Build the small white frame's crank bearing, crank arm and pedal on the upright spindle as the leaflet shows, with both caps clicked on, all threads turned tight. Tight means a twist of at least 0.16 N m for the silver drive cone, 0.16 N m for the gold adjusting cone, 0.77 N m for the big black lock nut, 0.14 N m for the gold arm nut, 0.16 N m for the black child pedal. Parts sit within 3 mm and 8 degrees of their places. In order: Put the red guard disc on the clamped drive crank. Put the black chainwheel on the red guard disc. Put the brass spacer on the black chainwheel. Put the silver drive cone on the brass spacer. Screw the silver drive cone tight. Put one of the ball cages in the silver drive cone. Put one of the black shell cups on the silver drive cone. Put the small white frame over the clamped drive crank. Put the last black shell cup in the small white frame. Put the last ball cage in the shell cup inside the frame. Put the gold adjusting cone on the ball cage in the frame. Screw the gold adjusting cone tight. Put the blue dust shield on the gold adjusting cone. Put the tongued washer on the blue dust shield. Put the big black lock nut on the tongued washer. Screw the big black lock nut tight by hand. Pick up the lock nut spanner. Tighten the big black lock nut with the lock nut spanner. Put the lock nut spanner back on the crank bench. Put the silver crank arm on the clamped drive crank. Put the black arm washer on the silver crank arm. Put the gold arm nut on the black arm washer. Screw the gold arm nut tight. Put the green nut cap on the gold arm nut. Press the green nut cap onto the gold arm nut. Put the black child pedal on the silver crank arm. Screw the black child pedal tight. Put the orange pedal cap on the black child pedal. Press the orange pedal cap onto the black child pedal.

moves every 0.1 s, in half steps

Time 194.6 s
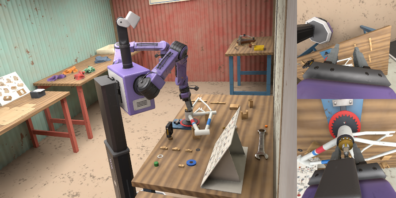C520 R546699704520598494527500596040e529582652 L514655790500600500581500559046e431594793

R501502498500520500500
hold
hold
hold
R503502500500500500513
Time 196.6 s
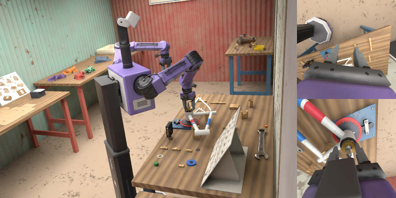C520 R544699705504600507411500546053e546595633 L514655790500600500581500559046e431594793

R494502501490388503500e522550481
R494502501490390500500
R496500502490398500500
R496500502493420500500
R497500500496446499500
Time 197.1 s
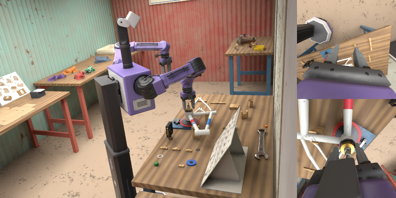C520 R543700705500600501405500470053e550604631 L514655790500600500581500559046e431594793

R498500499498472499500
R500500500498488499460
R500500500500498500460
R500500500500500500460
R503500502500502500490
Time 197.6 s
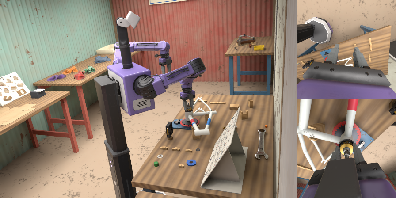C520 R542700705500600500408500461040e550605631 L514655790500600500581500559046e431594793

R503500502500504500490
R503500502501518498490
R503500502500536500500e498494503
R503500502500570500500
R503500502500602500500
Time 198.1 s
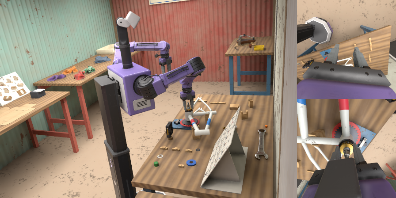C520 R542700705500600500400500490040e549603632 L514655789500600500581500559046e431594793

R503500502500626500500e483462519
R503500502500636500500
R503500502500638500500
R503500502500638500500
R503500502500638500500e470458530
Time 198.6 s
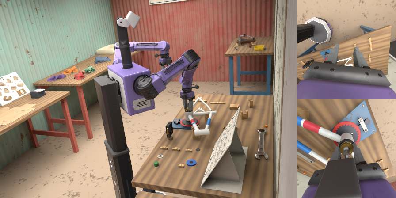C520 R542700705500600500434500576040e544594638 L514655789500600500581500559046e431594793

R504500501500640500500
R504500501500640500500
R504500501500640500500
R504500501501640498500
R504500501500640500500
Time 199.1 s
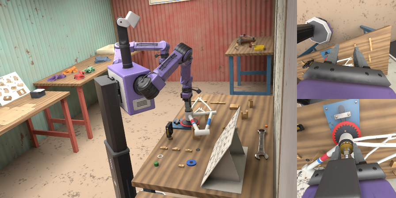C520 R542700705499600500548500588040e535585647 L514655790500600500581500559046e431594793

R503500500500638500500
R503500500500638500500
R503500500500638500500e459484531
R503500500500638500500e474492518
R503500500500638500500e488496509
